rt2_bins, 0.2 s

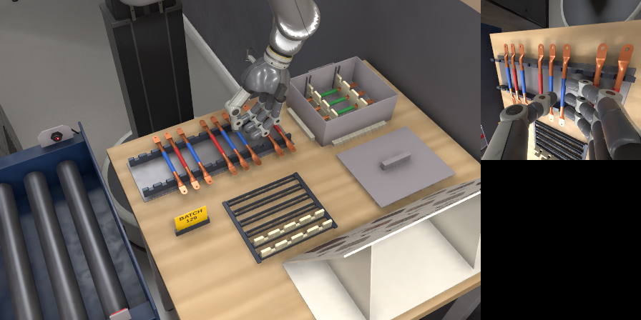R 495 39 901, -1 -44 -90, 2 90 -44, 12, tips 0 -19 176, 30 17 178, 0 17 178, -30 17 178. Base. Camera 1222 -352 1714, -58 30 -75, 47 88 -1

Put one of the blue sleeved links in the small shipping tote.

0 129 127 122 128 128 128 234 128 128 128 128 128 128 128 128 128 128 128 128 128 128 128
